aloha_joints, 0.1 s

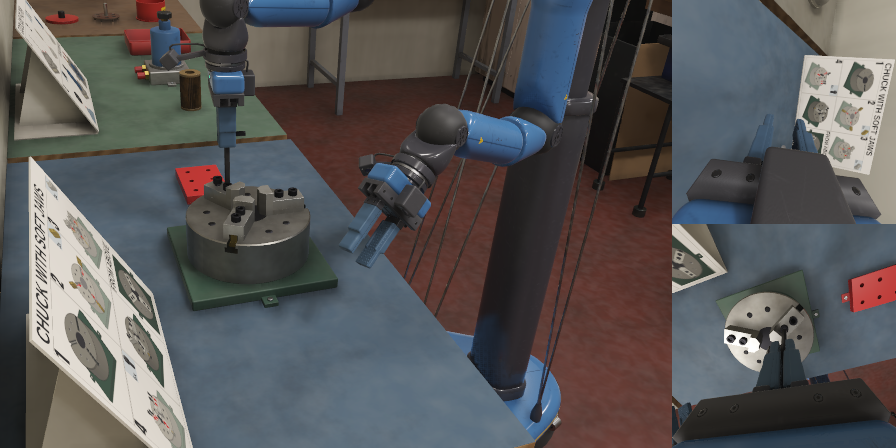R joints -34 59 39 0 -98 -143, 619 145 222, 0 0 -100, -5 -100 0, 7. L joints 30 -9 119 0 -60 69, 480 449 166, 66 39 -64, 70 -1 72, 30. Torso joints 783. Base. Camera 791 1251 685, -28 -83 -49, -96 29 6
[0.529, -0.153, 2.080, 0.001, -1.051, 1.203, 0.32, -0.589, 1.024, 0.681, 0.002, -1.704, -2.504, 0.08, 0.783, 0.000, 0.000, 0.000]

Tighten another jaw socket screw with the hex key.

[0.529, -0.153, 2.079, 0.001, -1.051, 1.203, 0.32, -0.588, 1.021, 0.682, 0.005, -1.699, -2.615, 0.00, 0.783, 0.000, 0.000, 0.000]
